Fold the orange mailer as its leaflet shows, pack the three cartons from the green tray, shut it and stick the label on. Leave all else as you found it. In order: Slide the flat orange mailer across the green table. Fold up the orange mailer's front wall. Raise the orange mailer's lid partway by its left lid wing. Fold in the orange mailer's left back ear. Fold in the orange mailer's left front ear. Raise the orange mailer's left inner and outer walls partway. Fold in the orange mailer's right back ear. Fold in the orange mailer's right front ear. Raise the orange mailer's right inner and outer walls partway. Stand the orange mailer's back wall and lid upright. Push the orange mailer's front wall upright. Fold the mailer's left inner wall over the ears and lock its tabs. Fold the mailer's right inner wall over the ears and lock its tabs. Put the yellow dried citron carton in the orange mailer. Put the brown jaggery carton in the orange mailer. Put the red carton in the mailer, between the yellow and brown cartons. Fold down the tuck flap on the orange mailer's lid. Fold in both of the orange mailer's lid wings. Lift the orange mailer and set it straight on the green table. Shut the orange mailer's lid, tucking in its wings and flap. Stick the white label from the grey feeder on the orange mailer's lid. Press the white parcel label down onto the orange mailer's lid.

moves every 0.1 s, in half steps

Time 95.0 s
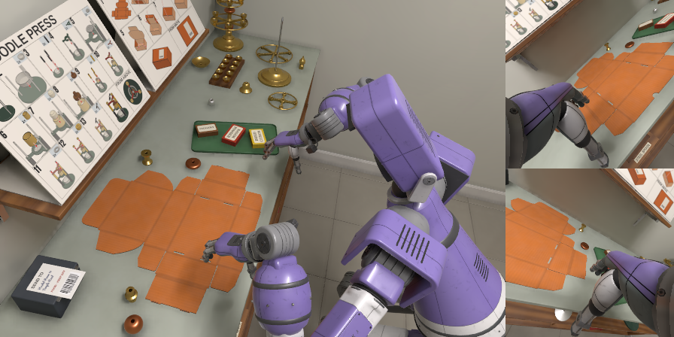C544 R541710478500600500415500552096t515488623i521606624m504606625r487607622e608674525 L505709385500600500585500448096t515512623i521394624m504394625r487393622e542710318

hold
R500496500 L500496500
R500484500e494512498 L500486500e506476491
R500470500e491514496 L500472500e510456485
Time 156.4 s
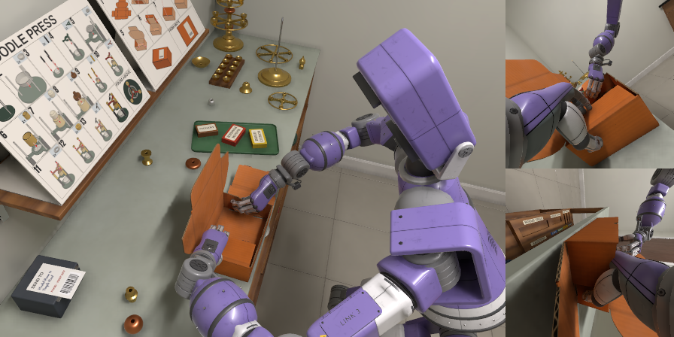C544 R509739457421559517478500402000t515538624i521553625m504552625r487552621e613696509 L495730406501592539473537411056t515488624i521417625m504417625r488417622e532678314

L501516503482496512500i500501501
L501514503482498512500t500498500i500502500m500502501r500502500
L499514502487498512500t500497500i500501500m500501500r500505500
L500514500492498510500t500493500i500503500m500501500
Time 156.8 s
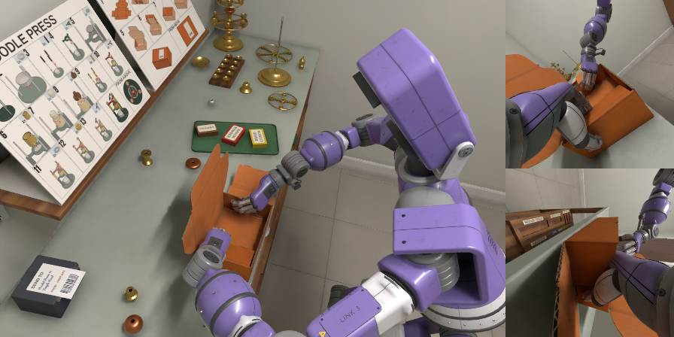C544 R509739457421559518478500402000t515538624i521553625m504552625r487552621e613696509 L495733406492596528472525407053t515486624i521418626m504419625r488421622e531675314

L501514498494498510500
L500516500494498510500t500493500i500504500m500503500r500503500
L500516500493498508500i500505499m500503499
L498516499494500504500t500495499i500505499m500504499r500503500
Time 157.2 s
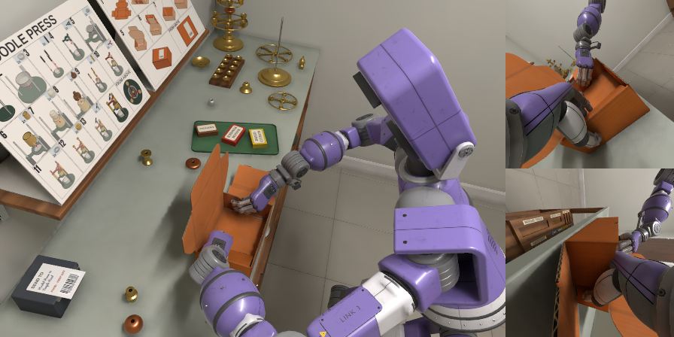C544 R509739456421559517478500402000t515538624i521553625m504552625r487552621e613696509 L495735406485596523472519406045t515481624i521421625m504422625r488424622e531674313

L498520499493500501500t501494499i500505500m500503500r500503500
L498520499494500500500m500503500e494494509
L498518499491500501500i500503500r500502500e492490510
L498516499486500503500t501494500i500504500m500503500r500502500
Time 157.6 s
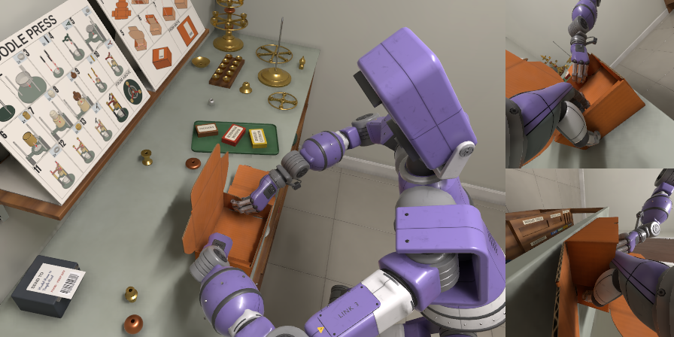C544 R509739457421559518478500402000t515538624i521553625m504552625r487552621e613696509 L495739405484597518472513405038t515478624i521424625m504425625r488427622e530673315

L500516500483500504500t500493499i500505499r500502500
L500512500485500505500t500492499i500506500m500503500r500502500
L498510499t501491498i500506499m500504499r500503500
L497506497500500500500t501490498i500506499
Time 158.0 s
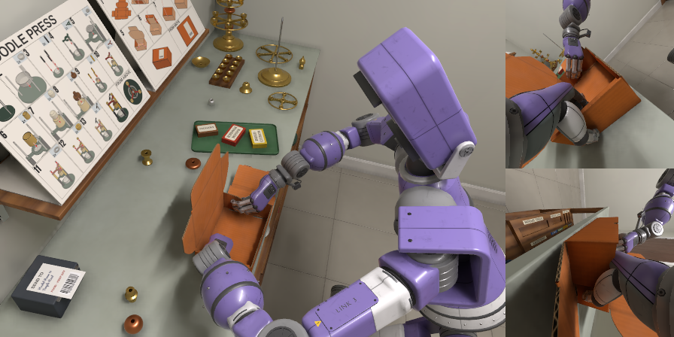C544 R509739457421559518478500402000t515538624i521553625m504552625r487552621e613696509 L495740404481598510472504404029t515473623i521429625m504429624r488430622e528671316

L497506497503500497500t501489498i500506499m500503500r500503500
L497504497505500498500t501490498i500506499m500503500
L499502497505500498500t502489498i500507499m500503500r500502500
L499502497505500498500t502489497i500508498m500504499r500502500
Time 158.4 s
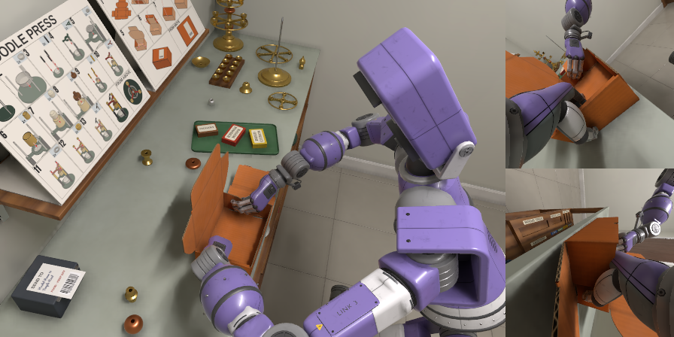C544 R509739457421559517478500402000t515538624i521553625m504552625r487552621e613696509 L494740403482598513472508404023t515469623i521431625m504431625r488432622e529672315

L497502497505500498500t502488497i500509498m500505499r500503499
L497502497505500498500t502487497i499510498m500506499r500504498
L497502497505500498500t502486496i499511498r500504499
L498504495507500499500t502485495i499512497m500507498
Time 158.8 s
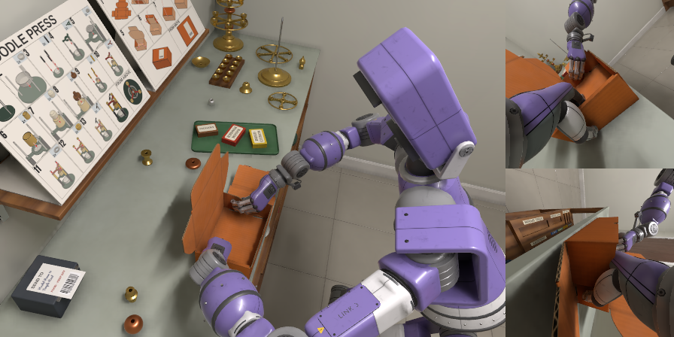C544 R509739457421559518478500402000t515538624i521553625m504552625r487552621e613696509 L494740403483597517472512405021t515468623i521432625m504432625r488433622e530674314

L496504494507500499500t502483495i500513497m500508498
L496504494505500498500i500514496m501508497r500505499
L497504492505500498500t503482494i500515496m501509497r500505498
L495504491505498498500t503481493i499516495m500510496r500506498
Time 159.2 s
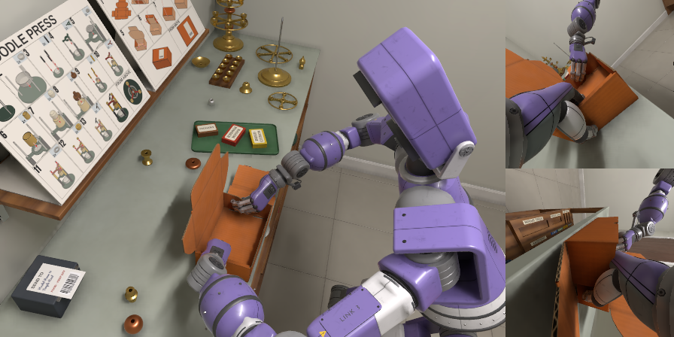C544 R509739457421559518478500402000t515538624i521553624m504552625r487552621e613696509 L494740402485596522471517406019t515466623i521432625m504432625r487433622e532675313

L497504492507498499500
L496502494510500497500t503481493i499517495m500511496
L495500496510500496500
L496500499512498496500t503481493i500515495m501510497r501505498
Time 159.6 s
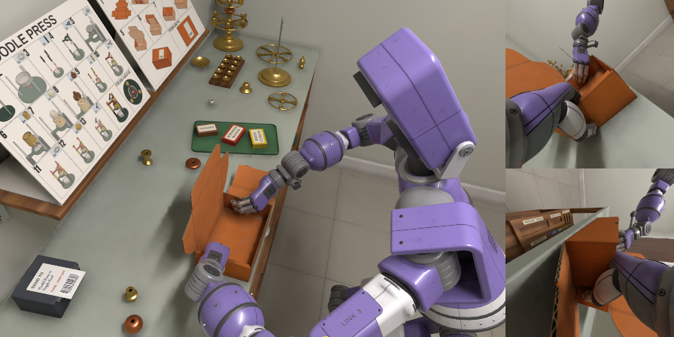C544 R509739457421559518478500402000t515538624i521553624m504552625r487552621e613696509 L494741401487595528472524407008t515461621i520439624m504438624r487437621e534678312

L498500499512498496500t503480492i500514495m501509497r501505499
L498500499512500496500t504480492m500508497
Rt502505498i499498499 Lt504479491i499513495m500509496r500504499
Lr500505498
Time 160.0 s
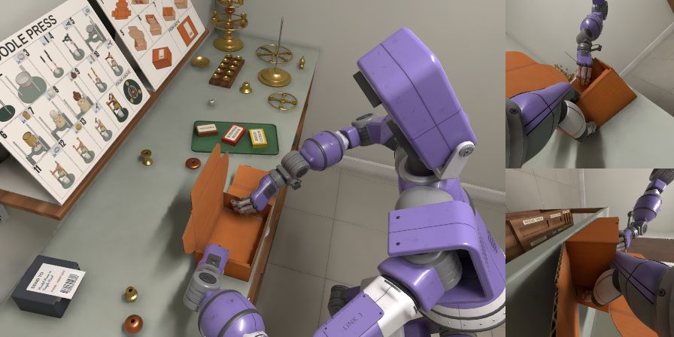C544 R509739457421559517478500402000t515538624i521553624m504552625r487552621e613696509 L494741401488593534472530409004t515460622i520441624m504440624r488438621e535680311

L499498502
L499498502503498499500
hold
hold
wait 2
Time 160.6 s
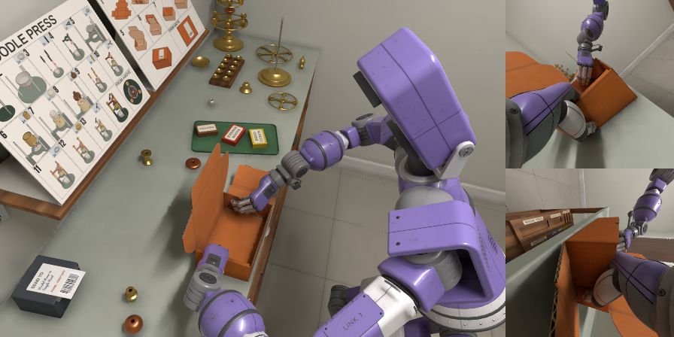C544 R509739457421559517478500402000t516538624i520553624m504552625r487552621e613696509 L494740401489593534473530409004t515460622i520441624m504440624r488438621e535680311

Rt502505499 L501502503497498514500t504482492i500511496
Rt502506499i500497499 L505504504492496529500t503488496i500507498m501506498r500504499
Rm500498499 L505502504492496536500t502493498i500505499m500505498r500503499e505476478
L507502505493496538500t502496499i500503499m500505498
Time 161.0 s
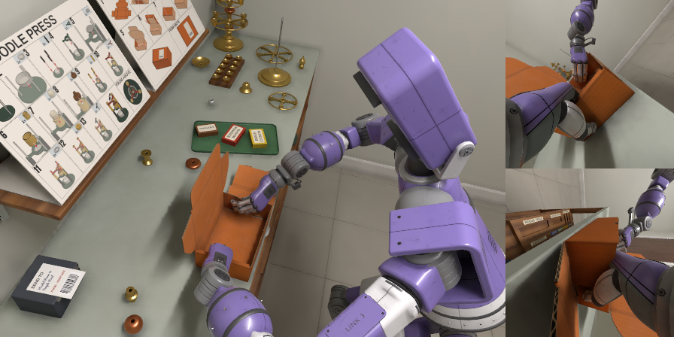C544 R509739457421559517478500402000t515538624i520553624m504552625r487552621e613696509 L494741401472591530470521407005t516461622i520442624m504440624r487438621e536677308

L505506504492496536500t501497499i500501499m500504498
L505506504493496534500t500500501i500498500m500501499r500501500
L507506505494498532500t500499500i500498501e510506491
L505506504494498532500t500499500i500500501r500499501e523534492
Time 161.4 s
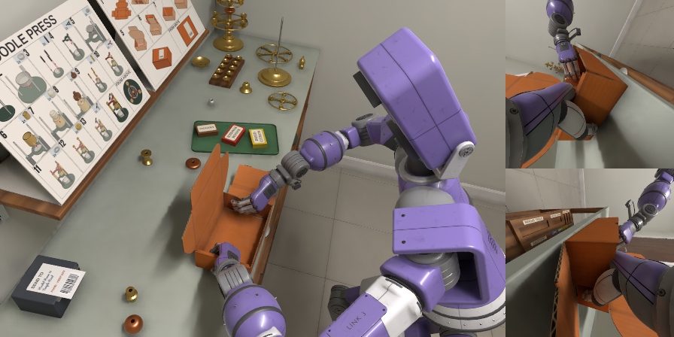C544 R509739457421559518478500402000t516538624i521553624m504552625r487552621e613696509 L494741402448582524469508405009t515464624i521440624m504441623r487440621e537674306

L503506503491496533500m500499501
L503506503490496535500t501497499
L501510503493496527500t501496499m500500501
L499518502t500494498i500501499
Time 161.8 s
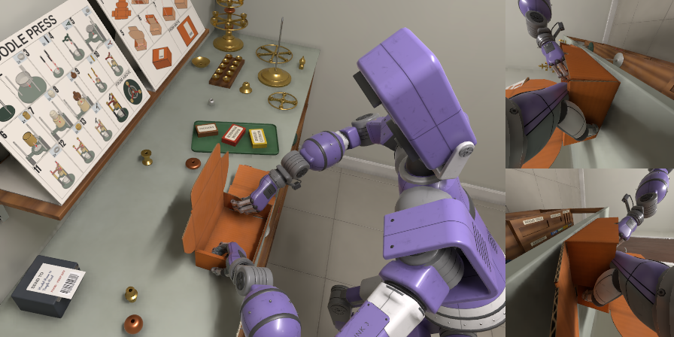C544 R509739457421559517478500402000t516538624i521553624m504552625r487552621e613696509 L494741403430570518471496404010t517465624i521441625m504440624r488439621e543684305

L498528499r500501500
L497534497i500501500m500501500
L496532494498496506500
L493526491495488507500
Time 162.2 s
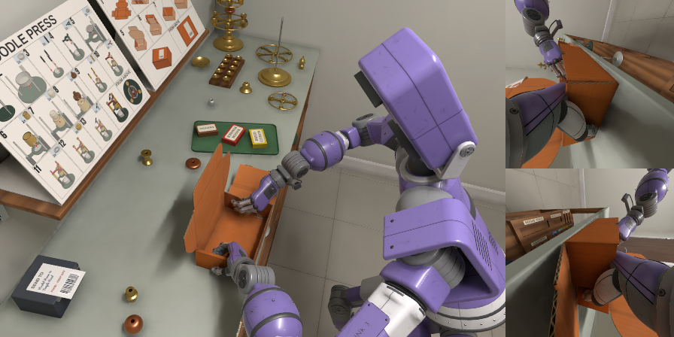C544 R509740457421559518478500402000t516538624i521553625m504552625r487552621e613696509 L495742403431570516472495404009t514465624i521442624m504441624r488440621e543685306

L493522491493480508500
L493516491494478510500
R496486505500502500500t501502499i500498499m500499499 L491512490496484509500
R493446506500502496500t500499500i500501500m500501500 L492512493497492507500t501498500m500503499r500501500
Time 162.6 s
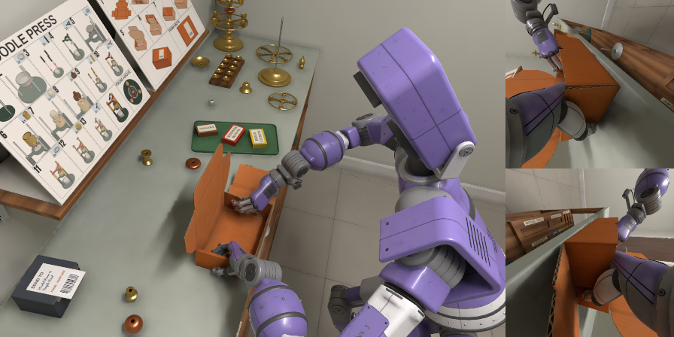C544 R509739457422560518478500403000t516538624i521553625m504552625r487552621e613696509 L495742402429570505484491402008t515462623i521440625m504439625r487439622e546691307

R493424506494504489500r500501500
R502436505487508478500t499499500i500503500m500502500r500502500
R507452505484510470500t499498500i500503500m500502500r500503500
R506456507485508468500t499494500i500507501m500509500r500508500
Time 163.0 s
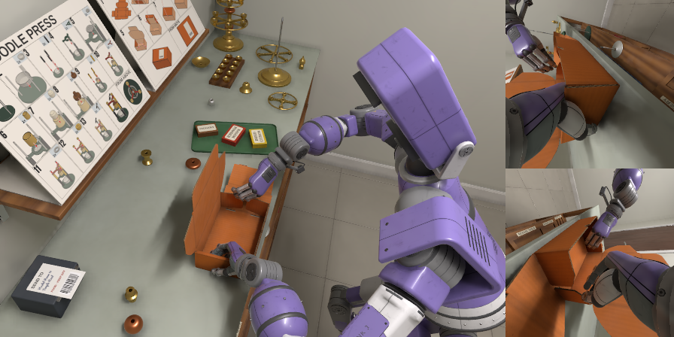C544 R510725458433573516472496404004t516536624i521556624m504555625r487554621e609689513 L494742402428569504485491401008t515463623i521440625m504440625r487440622e546691307

R504458510485508468500t499489500i500513501m500512500r500510500
R505458515483508467500t500488500i500513501m500512500r500515501
R506460522480508468500t500497500i500503500m500503500r500505500
R509460532478508469500t500496500i500504500m500504500r500506500
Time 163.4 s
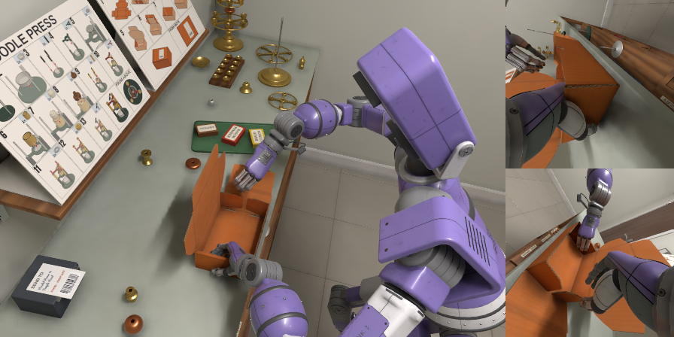C544 R512716461454588509465491407028t515525624i521568626m504567625r487568622e604683516 L494742402428569504485491401008t515463623i521440625m504440625r487440622e546691307

R510464539475506471500t500492500i500508500m500509500r500509500
R510466545473504472500t500486500i500514500m500515500r500514500
R512472555474504474500t500488500i500512500m500513500r500512500
R518482568476506475500t500498500i500503500m500504500r500503500 Lt499497499m501501499r500501500
